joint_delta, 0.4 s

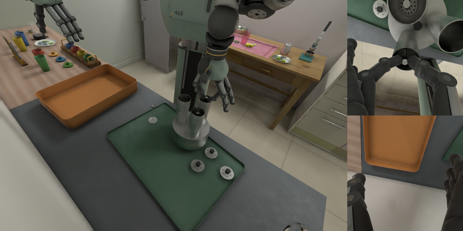R joints -14 132 19 116 -70 36 46, 436 -389 337, 0 0 -100, 0 100 0, 126, tips 0 -75 145, 23 74 147, 0 74 147, -23 74 147. L joints 128 32 -122 134 -64 15 -93, 386 158 214, 1 5 -100, -17 -98 -5, 8, tips 0 13 144, 23 -79 145, 0 -12 145, -23 -86 142. Torso joints 708. Base. Camera 852 188 560, -67 -21 -71, -36 93 7

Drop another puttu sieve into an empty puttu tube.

R501500500500500500500500 L533516517497482546487542t500521500i500480487m500479501r500486489 B500500500
